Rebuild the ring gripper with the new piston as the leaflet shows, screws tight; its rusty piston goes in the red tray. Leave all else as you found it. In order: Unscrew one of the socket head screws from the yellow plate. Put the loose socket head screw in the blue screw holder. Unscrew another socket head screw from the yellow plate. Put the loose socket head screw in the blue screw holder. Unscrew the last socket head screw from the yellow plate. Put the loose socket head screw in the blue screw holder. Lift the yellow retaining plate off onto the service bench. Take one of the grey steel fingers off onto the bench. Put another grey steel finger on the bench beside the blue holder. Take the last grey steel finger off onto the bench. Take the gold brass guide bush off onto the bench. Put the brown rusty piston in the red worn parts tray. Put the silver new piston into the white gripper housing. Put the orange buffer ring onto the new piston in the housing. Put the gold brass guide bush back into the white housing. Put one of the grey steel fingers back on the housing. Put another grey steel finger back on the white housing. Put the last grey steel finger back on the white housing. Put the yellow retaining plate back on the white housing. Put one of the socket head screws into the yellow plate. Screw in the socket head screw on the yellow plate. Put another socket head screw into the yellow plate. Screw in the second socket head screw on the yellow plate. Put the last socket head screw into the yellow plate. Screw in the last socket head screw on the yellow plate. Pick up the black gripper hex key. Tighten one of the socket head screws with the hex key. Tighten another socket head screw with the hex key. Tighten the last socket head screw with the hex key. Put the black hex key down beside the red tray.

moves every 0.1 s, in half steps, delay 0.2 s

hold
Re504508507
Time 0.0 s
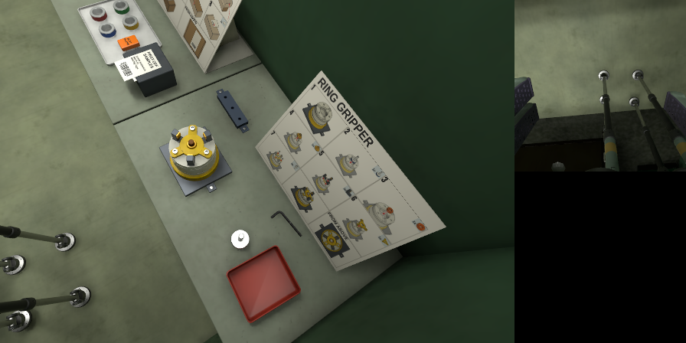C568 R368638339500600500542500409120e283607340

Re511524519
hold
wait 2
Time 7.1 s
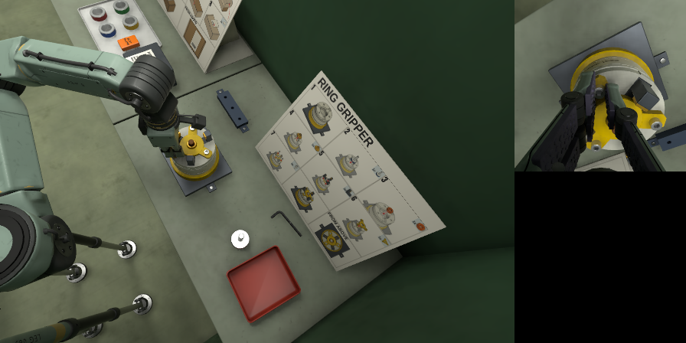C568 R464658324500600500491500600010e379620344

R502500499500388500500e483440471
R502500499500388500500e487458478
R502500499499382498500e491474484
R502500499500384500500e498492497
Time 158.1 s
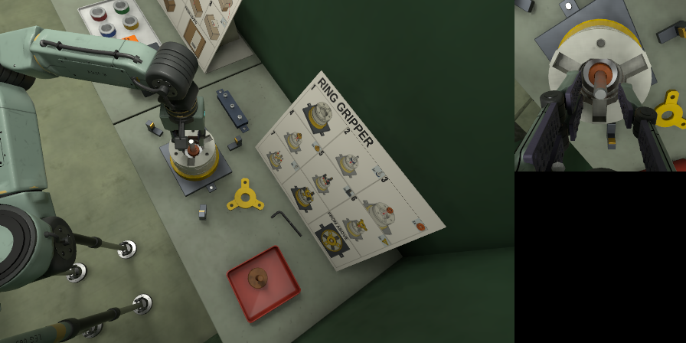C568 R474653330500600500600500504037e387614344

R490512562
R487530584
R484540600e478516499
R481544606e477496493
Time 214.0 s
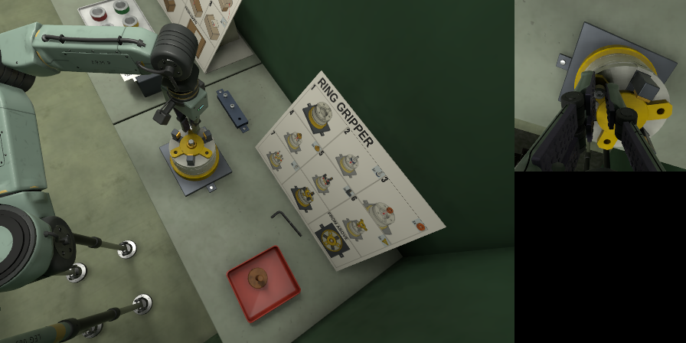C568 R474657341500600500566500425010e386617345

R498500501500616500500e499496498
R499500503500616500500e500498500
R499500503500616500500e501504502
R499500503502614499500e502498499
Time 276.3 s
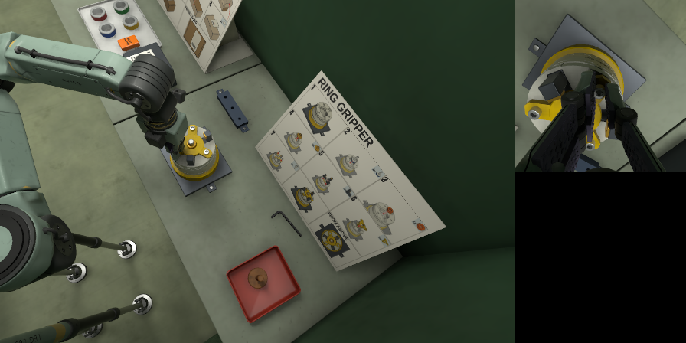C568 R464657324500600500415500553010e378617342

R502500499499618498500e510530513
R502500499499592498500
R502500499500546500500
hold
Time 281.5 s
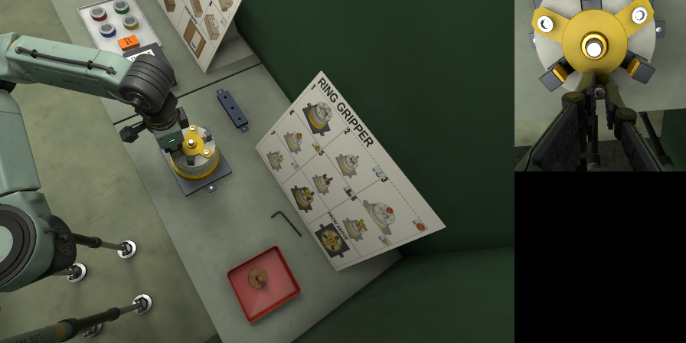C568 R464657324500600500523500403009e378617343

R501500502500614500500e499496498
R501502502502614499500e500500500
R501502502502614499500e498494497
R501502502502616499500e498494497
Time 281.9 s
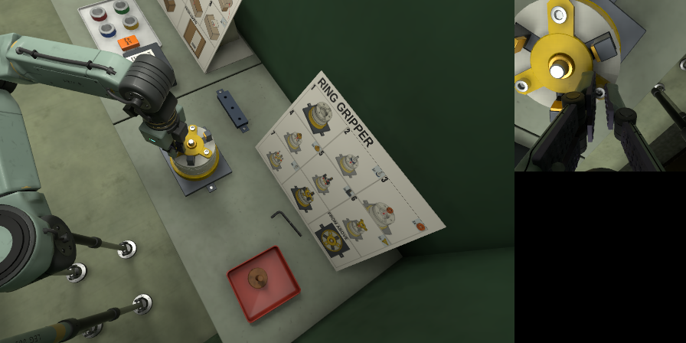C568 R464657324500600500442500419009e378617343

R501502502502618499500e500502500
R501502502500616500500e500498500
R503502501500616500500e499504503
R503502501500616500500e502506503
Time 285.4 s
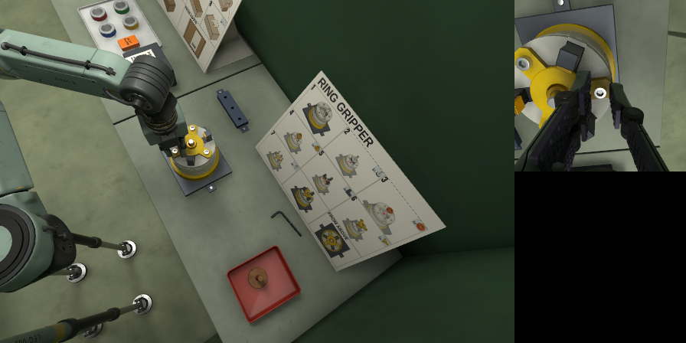C568 R464657324500600500419500442019e376609339

R500500500500384500500e501502502
R500500500498384501500e500500500
R500500500498384501500e499496498
R500500500500384500500e500502500
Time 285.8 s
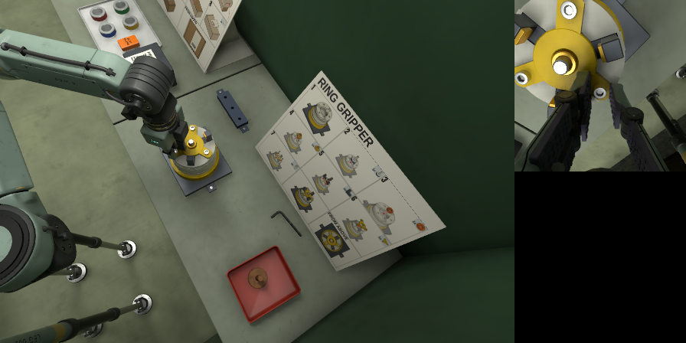C568 R464658324500600500491500400019e376608338

R500500500500386500500e498502501
R500500500500384500500e499496498
R500500500500384500500e500500500
R500500500500386500500e501504502
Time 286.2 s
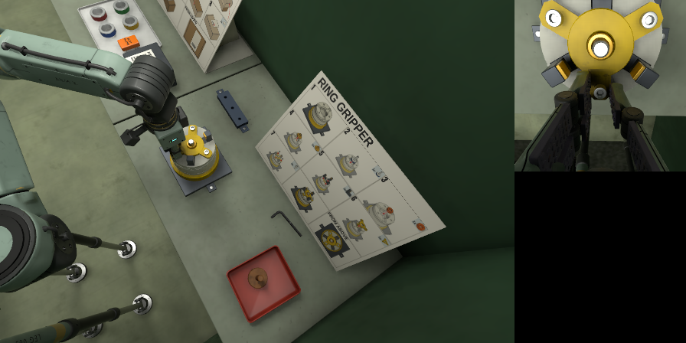C568 R464657324500600500570500429019e376608338

R500500500500386500500e501504502
R500500500500422500500e501504502
R500500500500470500500
hold
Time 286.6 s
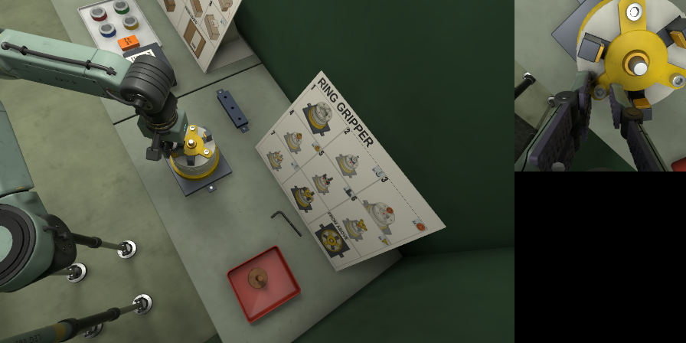C568 R464657324500600500600500503019e376608338

hold
R500500500500500500481
hold
hold
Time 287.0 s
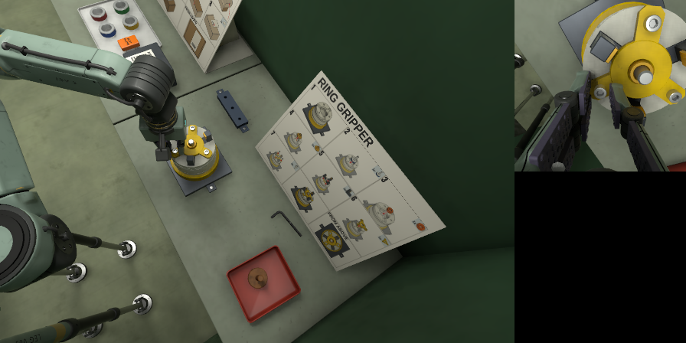C568 R464657324500600500600500509019e376608338

hold
hold
hold
R497500499500504500500
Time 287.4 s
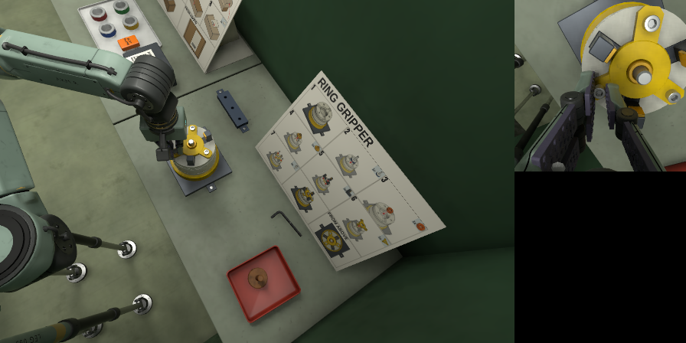C568 R464657324500600500600500509010e376608338

R497500499500538500500
R497500499500584500500
R497500499500610500500e517550525
R498500501500616500500e507524512
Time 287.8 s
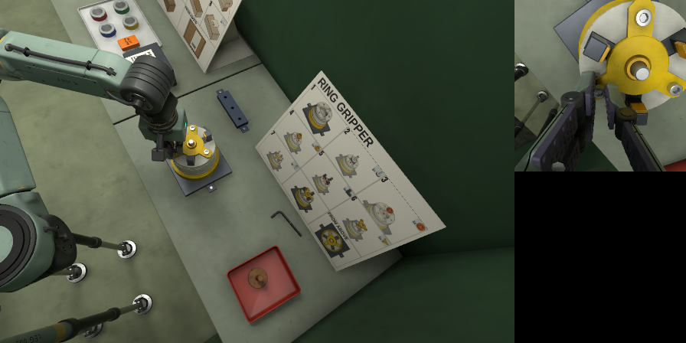C568 R464657324500600500598500479010e377614341

R498500501500618500500e500500500
R498500501500616500500e499498498
R498500501500618500500e501504502
R498500501500618500500e501504502
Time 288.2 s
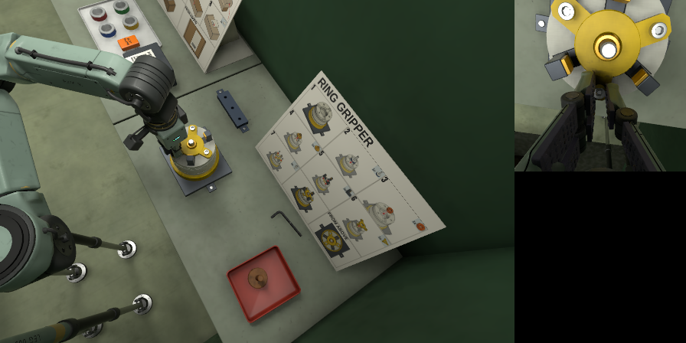C568 R464658324500600500548499412010e378617342

R499500503502616499500e501506502
R499500503502614499500e500502500
R501500502502616499500e498492497
R501500502502616499500e498492497
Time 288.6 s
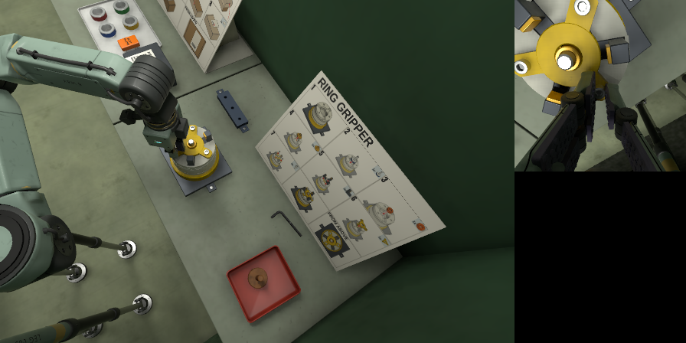C568 R464658323500600499465500406010e378618343

R501500502502616499500e503502501
R501500502502616499500e499496498
R501500502502620499500e503502501
R503500501500616500500e502506503
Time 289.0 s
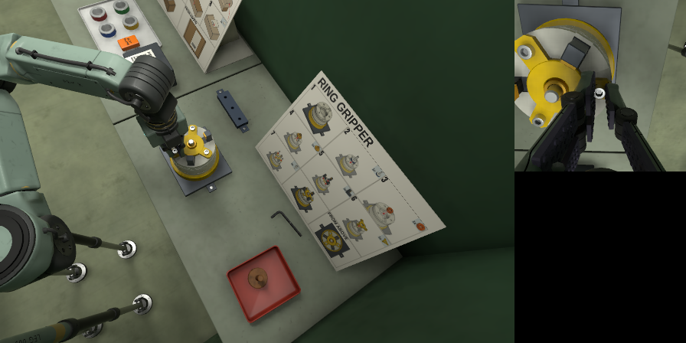C568 R464658324500600500406500466010e378617342

R503500501500618500500e502498499
R503500501500618500500e497496499
R503500501499616498500e498502501
R502500499499614498500e496496498
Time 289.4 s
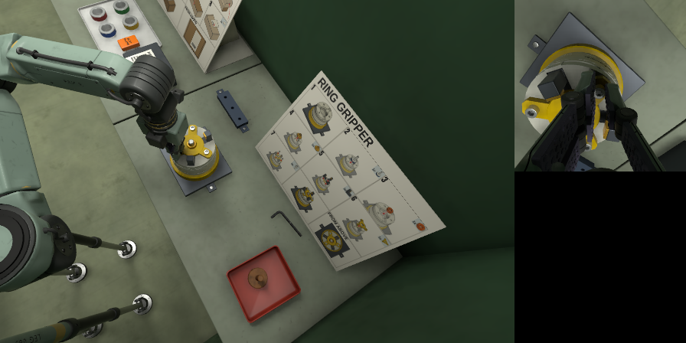C568 R464658324499600500414500551010e378617343

R502500499501614497500e503514505
R502500499502614499500e515540517
R502502499500578500500
R502502499498534501500
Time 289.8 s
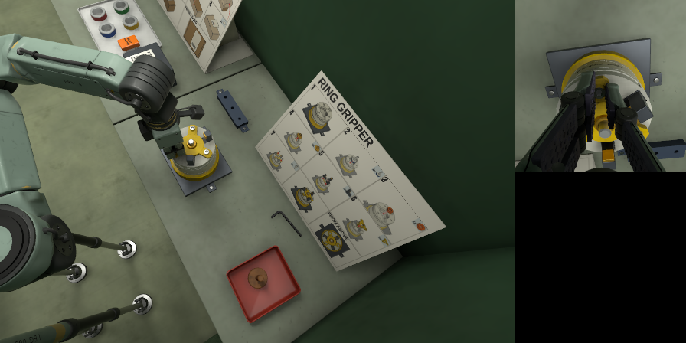C568 R464658324500600501480499598010e379620344

hold
hold
R502502499499498498510
hold
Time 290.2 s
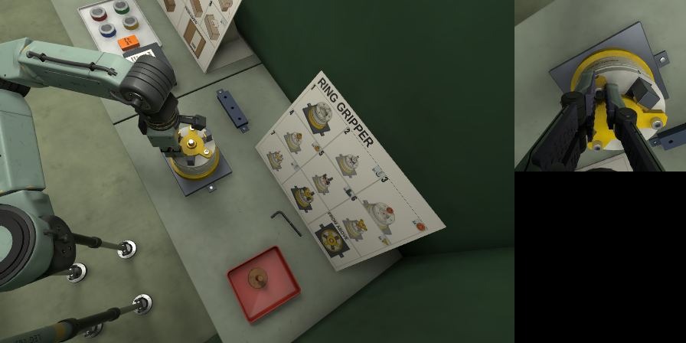C568 R464658324500600500495500600010e380623345

hold
hold
R500498500500500500500
R499478498
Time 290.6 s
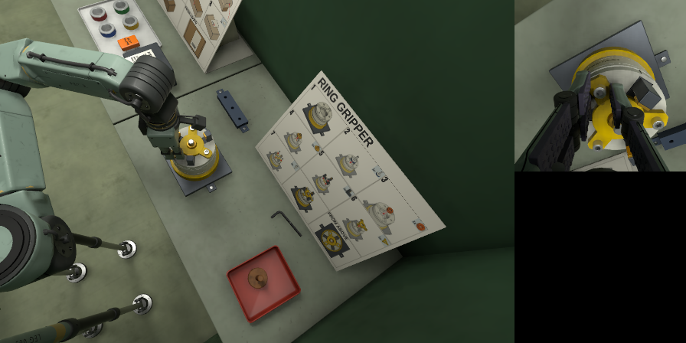C568 R464658324500600500494500600020e380623345

R502456499e506470494
R510448494500492500500e517458493
R523450489500484500500e526454494
R545474478500466500500e541450495
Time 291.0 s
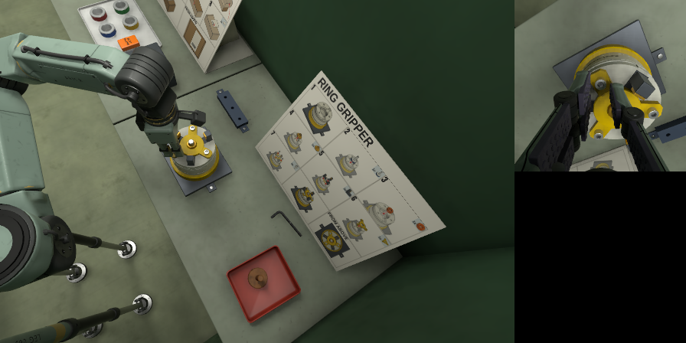C568 R465650323500600500493500600020e382618344

R562504468500446500500e554448494
R581526460500432500500e569446492
R593536452500426500500e591470500
R597538452499422498500e608504511
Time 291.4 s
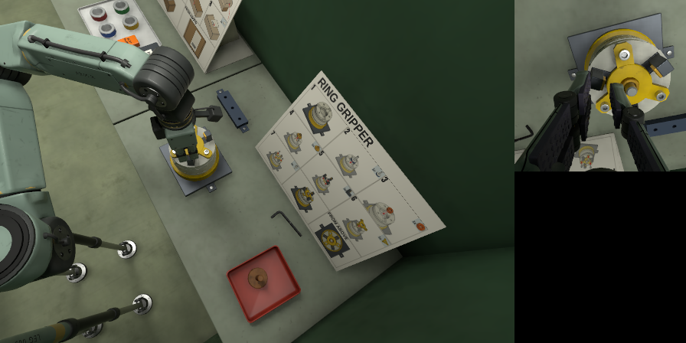C568 R478649317500600500457500590020e394607343

R599540451499420498500e617524513
R601540450499420498500e619524505
R598540449502422499500e612518492
R600540448501420497500e610522486
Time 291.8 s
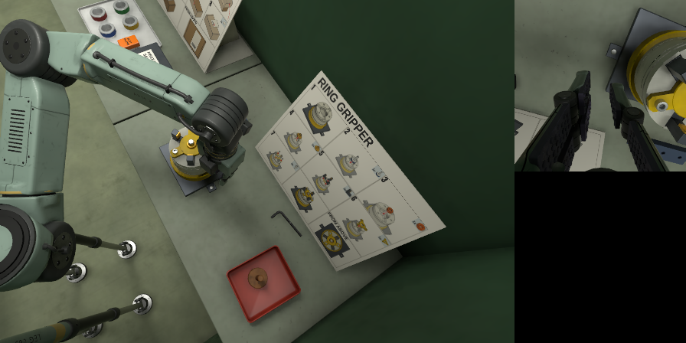C568 R499657306499600500415499552020e418609344

R601542447501420497500e606512475
R599542451499420498500e603518470
R598540449501420497500e603528465
R596540450501422497500e597524459
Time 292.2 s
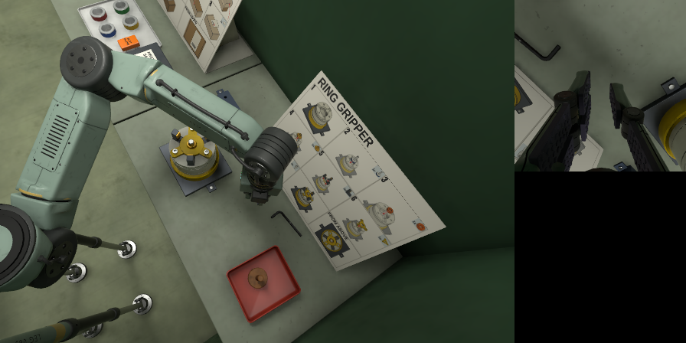C568 R520666295499600500400499496020e442612339

R589538455501428497500e584510453
R574536464499440498500e566508459
R550534475499456498500
R527534487501476497500
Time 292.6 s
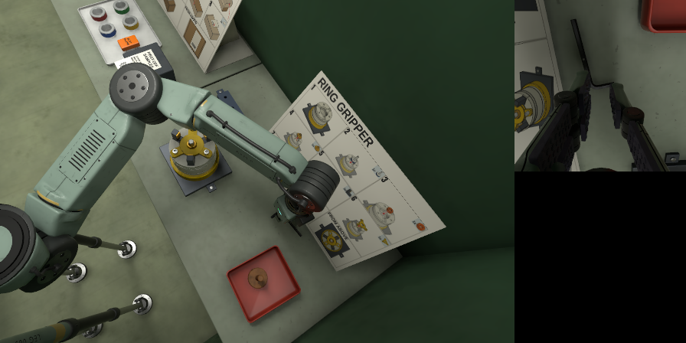C568 R539674285499600500416499446020e460615329

R515536494501490497500
R505526497
hold
hold
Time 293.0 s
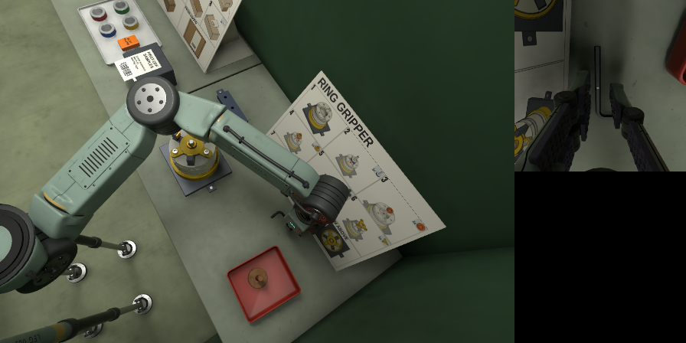C568 R543680283500600500422500437020e464619328

hold
hold
R502502503
R503506505
R502510503
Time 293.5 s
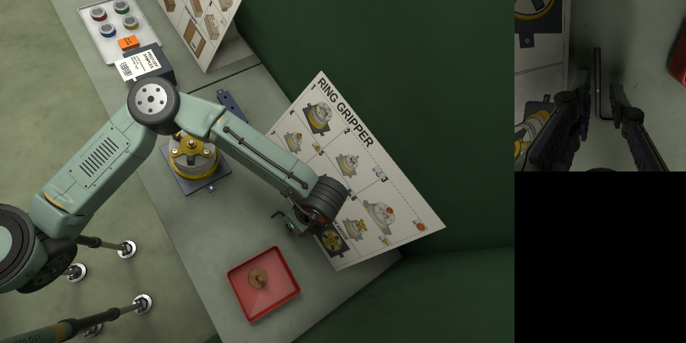C568 R543680284500600500422500437020e464619328

R500510500
R499510498
R500512500
R500512500
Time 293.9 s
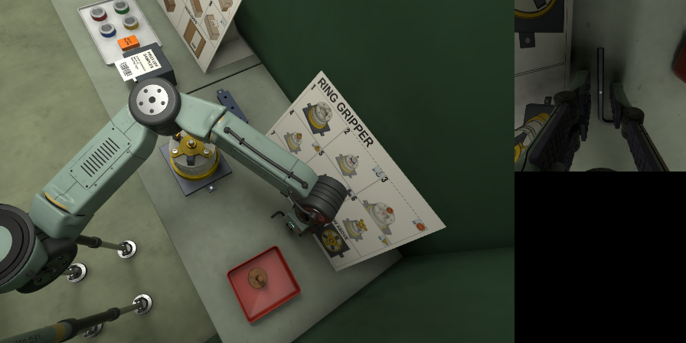C568 R543682284500600500422500437020e464620328

R500512500
R500512500e501496497
R500512500e501496497
R500500500e501506502
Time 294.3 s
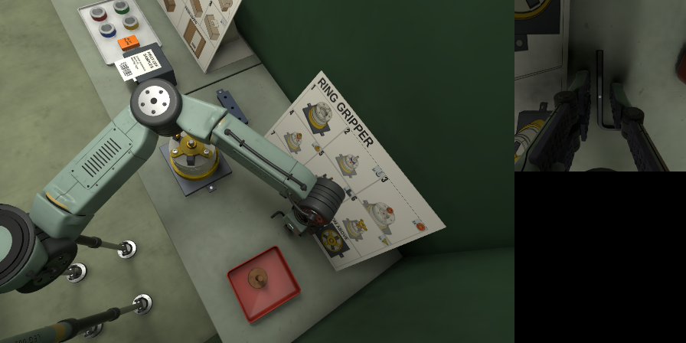C568 R543685284500600500422500437020e464621328

Re501506502
hold
hold
hold
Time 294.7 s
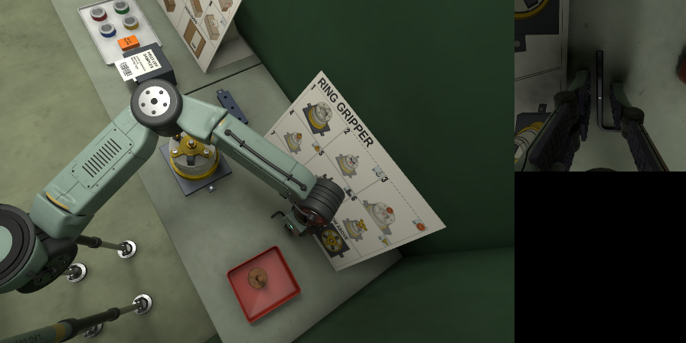C568 R543685284500600500422500437020e464621328

hold
R501502502500500500490
R501504502500500500480
hold
hold
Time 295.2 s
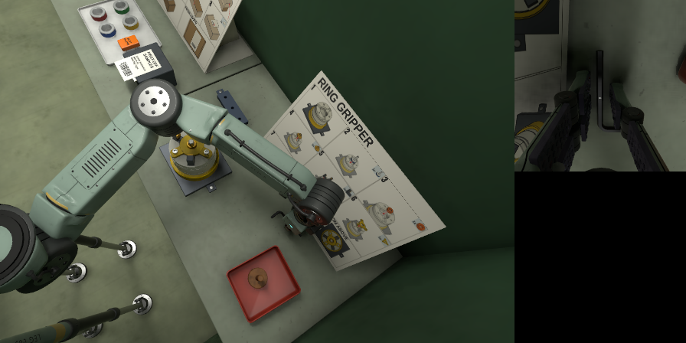C568 R543685284500600500422500437014e464621328

hold
hold
hold
R500498500
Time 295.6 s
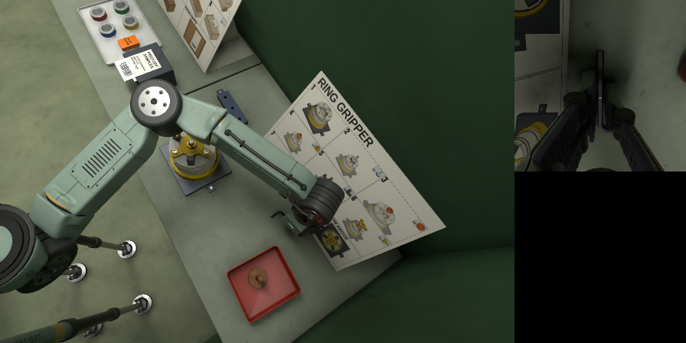C568 R543685284500600500422500437007e464621328

R500478500
R496452500
R482436506500508500500
R468432512500518500500e471466510
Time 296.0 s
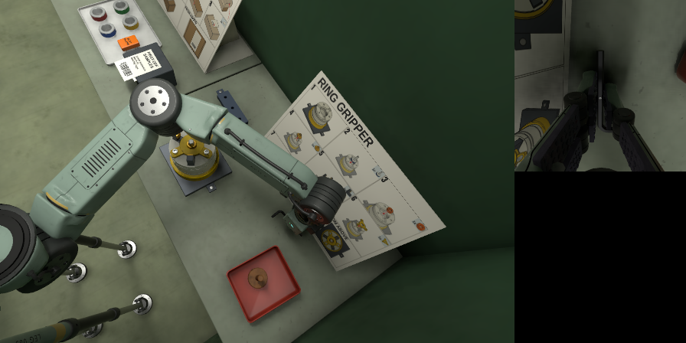C568 R543680284500600500422500437006e463619328

R445426521501528502500e452462521
R426420527501538502500e435466531
R413422533499544503500e424472536
R406430534499546498500e413480537
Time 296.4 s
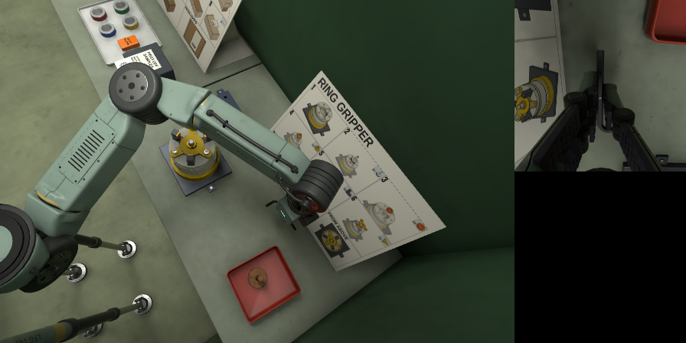C568 R532664288501600500412501453006e453612333

R403444536499550482500
R397456537497558463500
R393468540494558455500
R390476542495558452500e319612548
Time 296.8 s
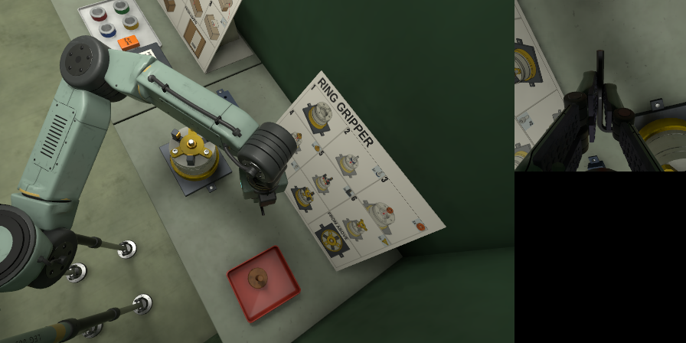C568 R511652296515599497402515490006e427613344

R392480538495558452500e329638524
R392482538492556451500
R406488534490546455500
R424494528485534455500
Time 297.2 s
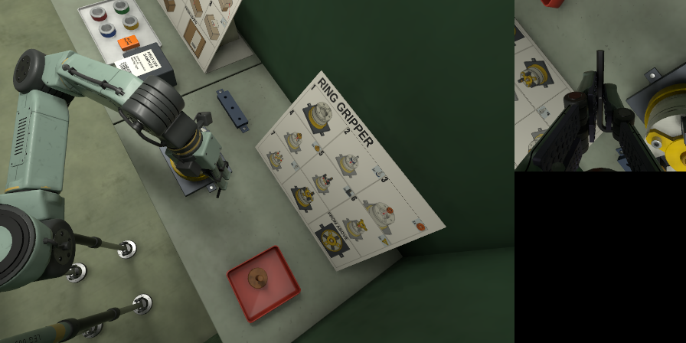C568 R487647305546587480418550528006e391642350

R434496522477524453500e428664440
R438498520469518451500e444670421
R440498521465514449500e470670406
R440500521465514449500e495658396
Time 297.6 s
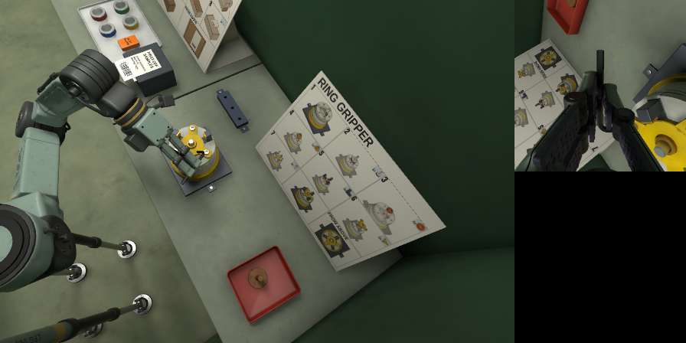C568 R472646310567561458447579531006e374678338

R439502522465514449500
R442502520466514450500
R449508516470512457500
R460514514475510466500
